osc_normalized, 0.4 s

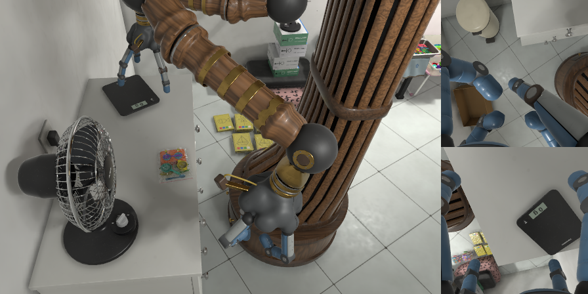R 585 -34 980, 6 6 -100, 51 -86 -2, 195, tips 0 -110 179, 109 0 179, 0 109 179, -109 0 179. L 342 611 997, 32 2 -95, 54 -82 16, 14, tips 0 0 179, 34 0 132, 0 -34 133, -34 0 132. Camera 436 960 1671, -6 -67 -74, -100 9 1

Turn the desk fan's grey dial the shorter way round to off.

[0.000, -0.001, 0.000, 0.000, 0.000, 0.000, -1.00, 0.000, 0.000, 0.000, 0.000, 0.000, 0.000, 0.000, 0.000, 0.000, 0.000, 0.000, 0.000, 0.428, -0.354, -0.209, -0.067, -0.251, 0.142, 0.85, 0.000, 0.000, 0.000, 0.000, 0.000, 0.000, 0.000, 0.000, 0.000, 0.000, 0.000, 0.000]
